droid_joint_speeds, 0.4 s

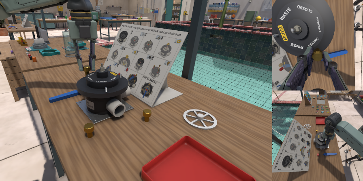R joints -76 116 64 110 56 103 -122, 604 79 147, 0 1 -100, -98 22 1, 25. Torso joints 567. Camera 395 -466 331, 56 69 -45, 79 -62 3

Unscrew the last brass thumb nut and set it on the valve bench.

[-0.01, 0.03, 0.00, -0.02, -0.02, -0.01, -1.32, 0.84, -0.002]
